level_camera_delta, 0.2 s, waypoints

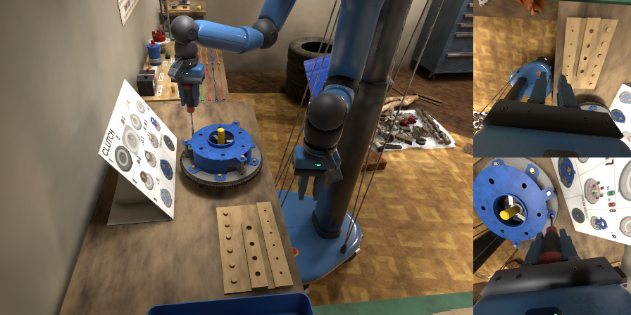R -143 499 909, -1 100 0, -99 -1 12, 31. L 181 540 540, -1 100 -2, -100 -1 4, 24. Base. Camera 742, 1 63 78, 100 -1 0

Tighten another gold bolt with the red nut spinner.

R500501500500553500512 B500500500
